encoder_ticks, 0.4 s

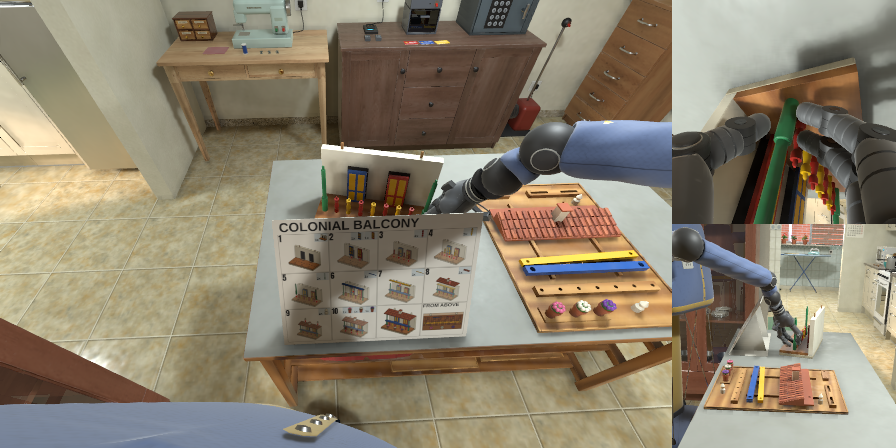R joints 98 35 -114 113 -41 -11 -3, 756 2 858, 27 42 -87, -95 27 -16, 25, tips 0 -25 176, 15 21 177, -15 25 178. Torso joints 667. Base. Camera 129 24 1479, 60 25 -76, 38 -93 0
3164,2446,746,3337,1585,1923,2010,25,0,-25,176,15,21,177,-15,25,178,667,0,0,2048

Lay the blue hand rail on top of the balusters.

3185,2466,747,3360,1575,1932,2017,26,0,-26,176,15,23,178,-15,24,178,669,0,0,2048
